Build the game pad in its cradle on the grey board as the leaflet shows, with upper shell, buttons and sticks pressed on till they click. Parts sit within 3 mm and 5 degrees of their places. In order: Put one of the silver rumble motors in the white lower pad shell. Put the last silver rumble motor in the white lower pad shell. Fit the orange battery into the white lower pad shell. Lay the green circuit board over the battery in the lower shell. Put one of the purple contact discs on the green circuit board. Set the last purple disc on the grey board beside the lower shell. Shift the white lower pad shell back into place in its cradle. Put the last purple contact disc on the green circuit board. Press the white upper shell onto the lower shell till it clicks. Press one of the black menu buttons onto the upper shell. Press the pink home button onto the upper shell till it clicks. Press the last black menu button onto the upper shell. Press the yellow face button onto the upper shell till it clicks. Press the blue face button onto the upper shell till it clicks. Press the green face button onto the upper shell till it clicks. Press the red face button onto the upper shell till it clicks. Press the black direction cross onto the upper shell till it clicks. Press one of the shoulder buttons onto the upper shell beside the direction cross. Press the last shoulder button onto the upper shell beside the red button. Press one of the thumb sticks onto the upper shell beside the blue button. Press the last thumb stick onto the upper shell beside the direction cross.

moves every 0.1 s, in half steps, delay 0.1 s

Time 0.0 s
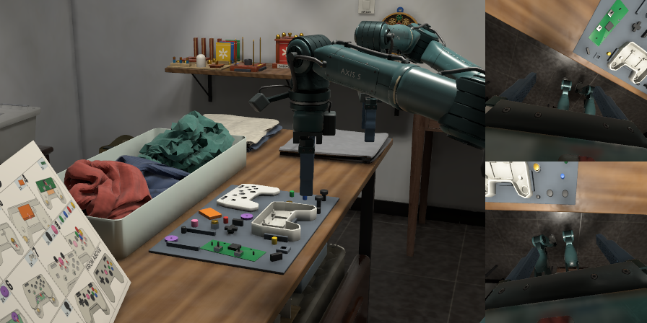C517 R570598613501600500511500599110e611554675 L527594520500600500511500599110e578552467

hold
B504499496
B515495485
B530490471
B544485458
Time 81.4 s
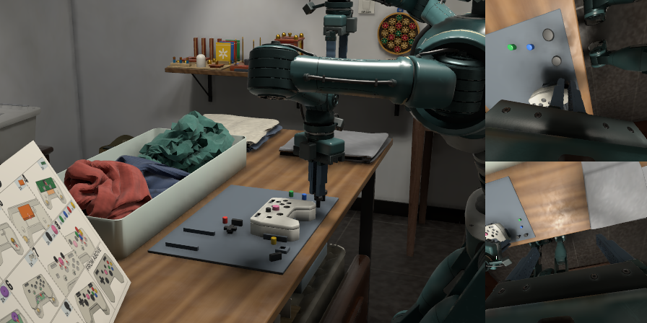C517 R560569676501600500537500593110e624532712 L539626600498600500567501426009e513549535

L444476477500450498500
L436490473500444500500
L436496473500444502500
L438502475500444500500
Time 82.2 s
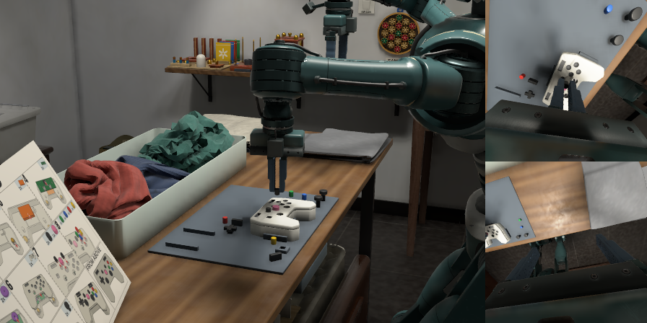C517 R560569676501600500537500593110e624532712 L516622590499600500599501486009e515546518

hold
L500500500
hold
L500504500
L500522500
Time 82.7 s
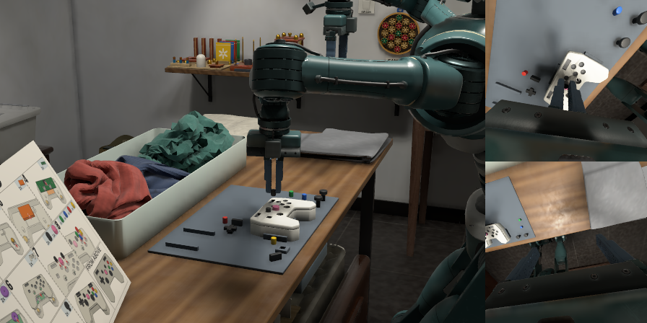C517 R560569676501600500537500593110e624532712 L515622590499600500599501489009e515546518

L500538500
L502538500500500498500
L500528500
L500530498
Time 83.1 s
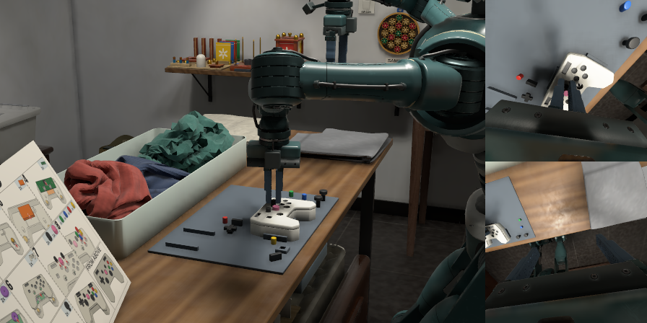C517 R560569676501600500537500593110e624532712 L515628590499600500599501489009e514549519

L500538500
L500538500
L500532498
L500514498
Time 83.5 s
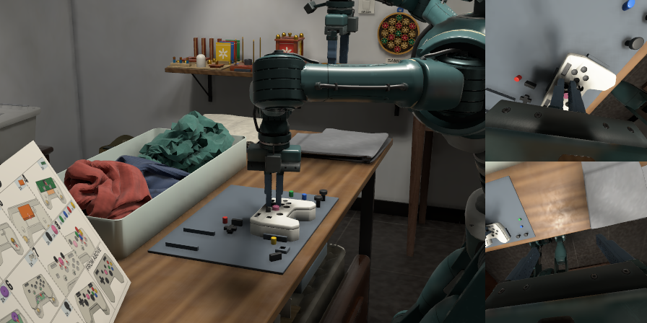C517 R561569676500600500537500593110e624532712 L515630590499600500599501489010e514551519

L500496498
L500492498
hold
hold
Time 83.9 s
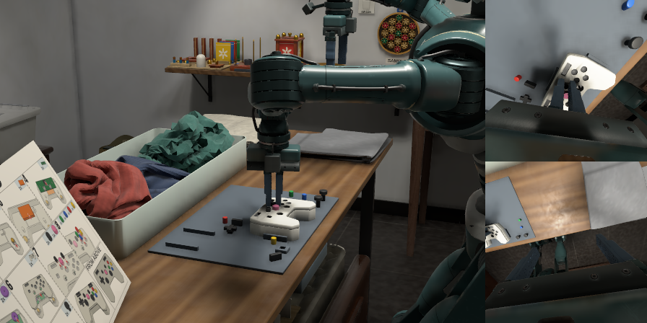C517 R560569676501600500537499593110e624532712 L515629589499600500599501489009e514551518

hold
hold
L500502500
L500504500500500500510e500492504
L500504500500500500506e500492504
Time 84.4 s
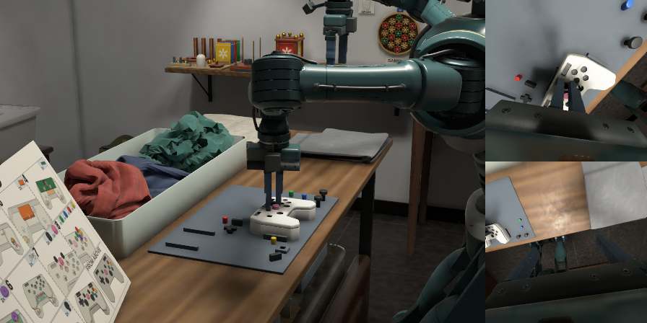C517 R560569676501600500537500593110e624532712 L515629589499600500599501489009e514551518

Le500498502
hold
L500500500
L500488500
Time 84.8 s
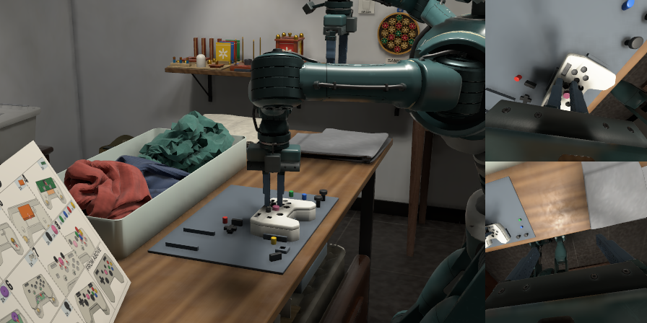C517 R560569676501600500537500593110e624532712 L515630589499600500599501489015e514550519

L500478496
L500474478500504500500
L498482456498510500500
L495492428498518500500
